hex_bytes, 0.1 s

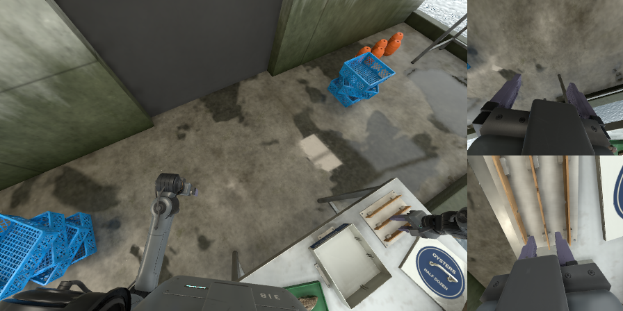R 759 780 -27, 0 100 0, 47 0 -88, 40. L -230 760 112, 0 100 0, 100 0 -10, 94. Base. Camera 869, 0 93 37, 100 0 0

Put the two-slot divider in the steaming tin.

82380F881800800800BE9800800800800800800000800800800
